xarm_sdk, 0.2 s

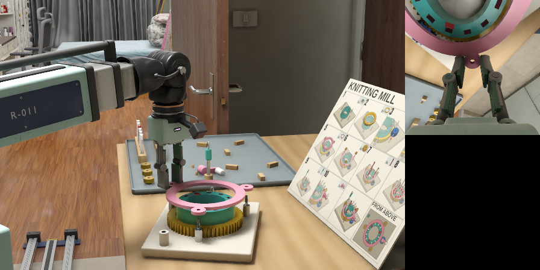R 565 -38 93, 0 0 -100, -100 9 0, 24. Base. Camera -260 -863 479, 72 64 -24, 66 -75 -1
arm.set_servo_cartesian([565.4, -37.7, 93.1, -179.9, 0.1, -95.3])
arm.set_gripper_position(213)
base.move(0.0, 0.0, 0.0)

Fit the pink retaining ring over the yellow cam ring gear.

arm.set_servo_cartesian([565.4, -37.7, 89.0, -180.2, -0.3, -95.3])
arm.set_gripper_position(0)
base.move(0.0, 0.1, 0.0)
